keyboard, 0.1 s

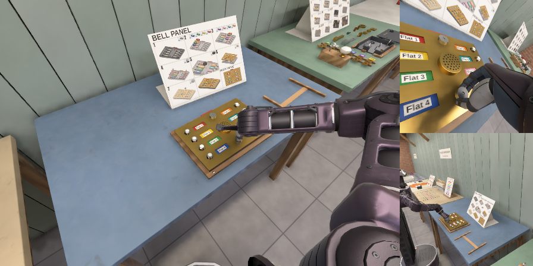R 141 524 432, 0 100 0, 25 0 97, 18, tips 13 20 104, 19 51 106, 5 50 105, -9 36 47, -18 35 43. Base. Camera 564, 0 76 65, 100 0 0

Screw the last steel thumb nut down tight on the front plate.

> x14 thumb -5 -11 3 index 1 7 2 middle 0 6 2
